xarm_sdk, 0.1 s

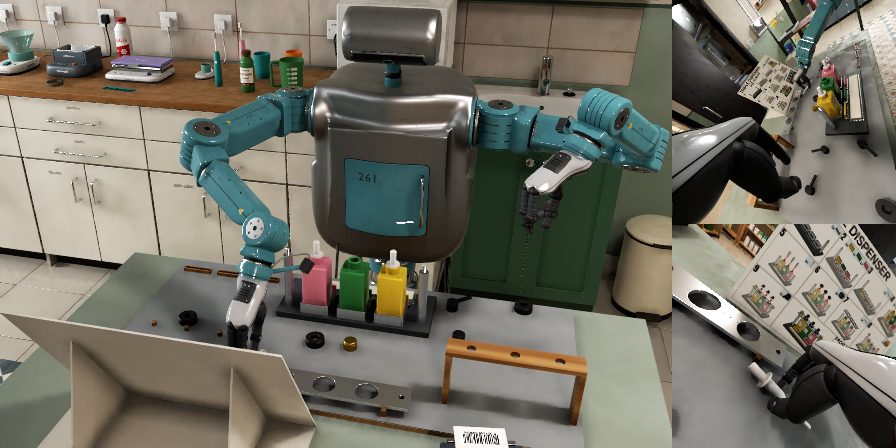R 656 -161 28, 0 0 -100, 98 -20 0, 6, tips 16 32 124, 15 62 126, 6 43 75. L 465 330 254, -1 0 -100, -71 71 0, 11, tips 15 -28 124, 15 -65 126, 6 -43 74. Base. Camera 1622 247 834, -86 -21 -46, -24 97 0
right.set_servo_cartesian([656.3, -160.7, 27.5, -179.8, 0.3, 78.4])
right.set_gripper_position(51)
right.move_thumb(15.6, 32.1, 124.0)
right.move_index(15.4, 62.5, 126.0)
right.move_middle(6.2, 43.2, 74.7)
left.set_servo_cartesian([464.5, 330.1, 254.1, 179.8, -0.4, -135.1])
left.set_gripper_position(96)
left.move_thumb(14.9, -28.5, 123.9)
left.move_index(15.4, -65.2, 125.8)
left.move_middle(6.2, -43.4, 74.1)
base.move(0.0, 0.0, 0.0)

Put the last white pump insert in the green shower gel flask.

right.set_servo_cartesian([655.8, -160.6, 26.6, -179.7, 0.3, 78.5])
right.set_gripper_position(0)
right.move_thumb(15.6, 35.1, 124.0)
right.move_index(16.4, 55.5, 125.0)
right.move_middle(6.2, 43.2, 74.8)
left.set_gripper_position(92)
left.move_thumb(14.9, -28.6, 123.9)
left.move_index(15.3, -64.9, 125.7)
left.move_middle(6.2, -43.5, 74.2)
